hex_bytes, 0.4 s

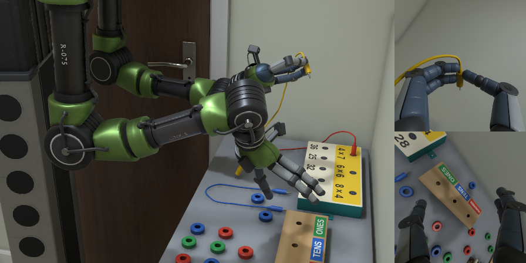R 189 571 877, 61 79 -9, 50 -47 -73, 126, tips 0 -75 146, 12 74 147, -12 74 147. L 259 374 1133, 94 -34 -4, -23 -55 -80, 5, tips 0 11 128, 12 -9 130, -12 -11 130. Base. Camera 713, 0 44 90, 100 0 0

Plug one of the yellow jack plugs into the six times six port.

8008028058008008000008008008008008008008008008004F05DB9C4873716B8EFFF800800800800800800800800800800800800
